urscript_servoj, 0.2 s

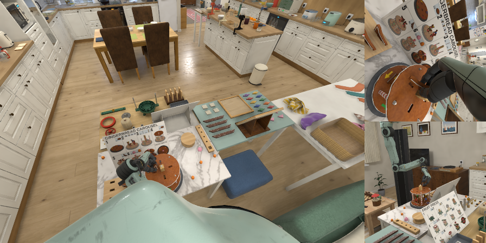R joints -99 3 106 -33 -93 7, 134 428 212, 40 -33 -85, 30 93 -22, 4, tips 20 45 148, 30 68 150, 8 68 149, -13 52 67. Torso joints 842. Base. Head 54 50. Camera 76 63 1038, 38 52 -77, 81 -59 0
servoj([-1.7210, 0.0439, 1.8502, -0.5708, -1.6263, 0.1265])
rq_move(246)
set_thumb([0.020, 0.045, 0.148])
set_index([0.030, 0.068, 0.150])
set_middle([0.008, 0.068, 0.149])
set_ring([-0.013, 0.052, 0.067])
set_torso([0.842])
set_base([0.000, 0.000, 0.0000])
set_head([0.9379, 0.8733])

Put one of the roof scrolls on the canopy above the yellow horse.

servoj([-1.7026, 0.0381, 1.8449, -0.5492, -1.6113, 0.1163])
rq_move(255)
set_thumb([0.022, 0.071, 0.137])
set_index([0.028, 0.054, 0.144])
set_middle([0.007, 0.054, 0.142])
set_base([0.000, 0.000, -0.0003])
